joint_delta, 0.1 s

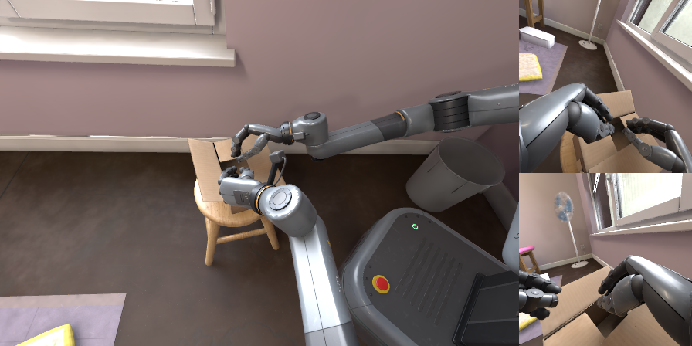R joints 44 12 -64 60 -19 -10 122, 653 177 425, 12 78 -62, 97 5 25, 3, tips 17 37 124, 24 56 124, 6 57 125, -13 57 121. L joints 10 66 -42 117 1 -43 150, 592 236 464, 55 -62 -56, -63 -75 21, 4, tips 17 -37 124, 24 -57 125, 6 -57 124, -13 -57 121. Torso joints 222. Camera 338 469 970, 35 -44 -83, -73 -68 5

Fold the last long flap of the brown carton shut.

R483574498550513573497501t500500500i500500500m500500500r500500500 L485447506479480485482501t500500500i500499500m500501500r500499500
